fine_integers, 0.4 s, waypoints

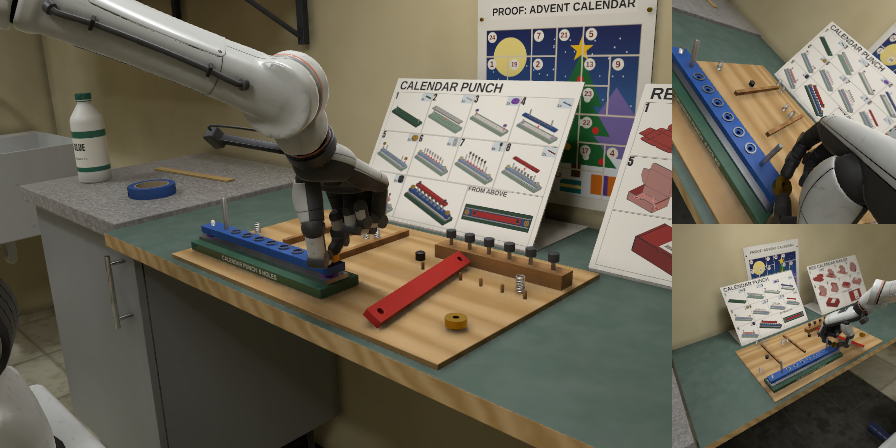R 531 -70 912, 4 1 -100, 92 39 4, 9, tips 22 44 154, 27 86 157, 9 63 98, -14 59 88, -31 58 80. Base. Camera -57 -750 1229, 63 72 -28, 74 -67 -5
53091,-7022,91165,17213,26005,482,937,2171,4390,15421,2726,8573,15673,932,6341,9834,-1370,5886,8830,-3090,5790,7980,0,0,0

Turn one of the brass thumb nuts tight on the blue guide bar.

53062,-6967,91167,17225,26000,483,1626,2424,3961,15410,2649,9120,15673,931,6345,9788,-1375,5885,8831,-3061,5790,7994,11,-3,1
